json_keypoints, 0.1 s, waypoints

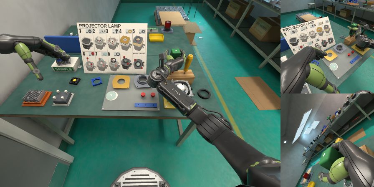R 678 -189 189, 100 -6 1, -6 -100 -1, 53, tips 15 13 124, 21 81 126, 4 81 125, -12 82 122, -27 83 109. L 440 293 287, -21 -54 -82, -93 36 1, 96, tips 15 12 123, 21 -106 124, 4 -106 125, -13 -107 122, -28 -104 102. Base. Head -1 51. Camera 99 1 553, 63 -1 -78, -2 -100 0
{"right": {"points": [558.1, -182.0, 187.5, 680.1, -153.0, 189.3, 675.6, -225.7, 188.2], "thumb": [15.0, 12.9, 124.5], "index": [21.0, 80.5, 125.6], "middle": [4.2, 81.0, 125.0], "ring": [-12.5, 81.8, 122.0], "little": [-27.3, 83.5, 109.4]}, "left": {"points": [465.9, 357.1, 385.4, 386.1, 313.8, 287.7, 494.3, 271.9, 286.9], "thumb": [15.0, 12.0, 123.1], "index": [21.1, -105.7, 124.2], "middle": [4.0, -106.2, 125.3], "ring": [-12.6, -106.9, 121.5], "little": [-28.1, -104.4, 102.2]}, "base": [0.0, 0.0, 0.000], "head": [-0.015, 0.887]}

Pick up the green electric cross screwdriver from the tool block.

{"right": {"points": [558.2, -181.0, 188.8, 680.3, -155.4, 189.3, 675.5, -223.5, 188.1], "thumb": [14.9, 15.0, 124.4], "index": [21.0, 79.1, 125.5], "middle": [4.2, 79.5, 124.9], "ring": [-12.5, 79.4, 122.0], "little": [-27.4, 81.8, 109.4]}, "left": {"points": [465.9, 356.0, 385.4, 386.3, 313.7, 287.3, 494.5, 271.9, 286.1]}, "base": [0.3, 0.2, -0.001], "head": [-0.024, 0.885]}
